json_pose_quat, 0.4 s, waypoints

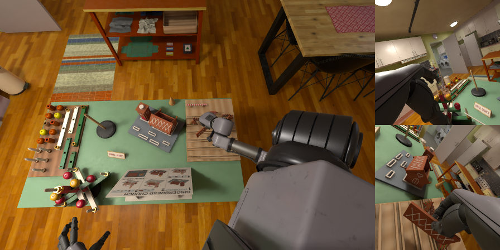R 266 -376 157, -8 -11 -99, 96 -29 -5, 1, tips 15 38 124, 21 55 125, 5 54 125, -12 42 57, -28 39 51. L 394 238 394, 50 -28 -82, -87 -9 -49, 96, tips 15 12 123, 26 -105 124, 5 -106 125, -16 -106 122, -40 -102 103. Base. Head -59 69. Camera 189 -48 1001, 19 -31 -93, -85 -52 0
{"right": {"position": [0.266, -0.376, 0.157], "rotation": [0.020, 0.799, 0.597, -0.065], "gripper": 0.001, "thumb": [0.015, 0.038, 0.124], "index": [0.021, 0.055, 0.125], "middle": [0.005, 0.054, 0.125], "ring": [-0.012, 0.042, 0.057], "little": [-0.028, 0.039, 0.051]}, "left": {"position": [0.394, 0.238, 0.394], "rotation": [0.078, -0.681, 0.669, -0.287], "gripper": 0.096, "thumb": [0.015, 0.012, 0.123], "index": [0.026, -0.105, 0.124], "middle": [0.005, -0.106, 0.125], "ring": [-0.016, -0.106, 0.122], "little": [-0.040, -0.102, 0.103]}, "base": [0.000, 0.000, 0.000], "head": [-1.023, 1.202]}

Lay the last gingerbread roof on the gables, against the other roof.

{"right": {"position": [0.323, -0.343, 0.207], "rotation": [0.033, 0.643, 0.761, -0.087], "gripper": 0.000, "thumb": [0.017, 0.055, 0.117], "index": [0.020, 0.046, 0.121], "middle": [0.005, 0.047, 0.121], "ring": [-0.011, 0.041, 0.057], "little": [-0.027, 0.039, 0.051]}, "head": [-1.021, 1.201]}
